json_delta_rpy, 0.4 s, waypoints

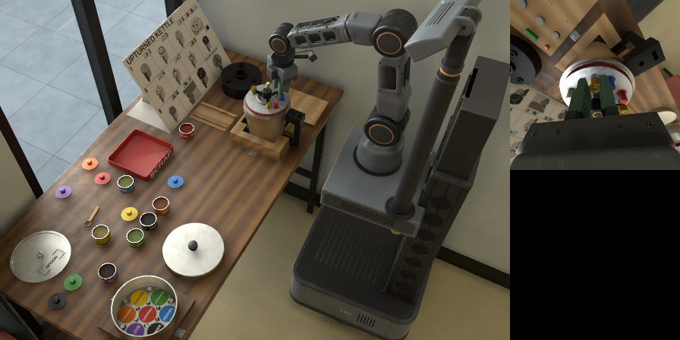R 414 -17 210, 0 0 -100, -82 57 0, 17. Base. Camera -59 1211 1420, 26 -57 -78, -91 -42 0

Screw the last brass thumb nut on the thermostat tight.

{"arm": {"rotation": {"roll": 0.0, "pitch": 0.0, "yaw": -44.3}, "grip": 0.28}, "base": {"forward": 0.2, "left": 0.0, "turn_left": 0.0}}
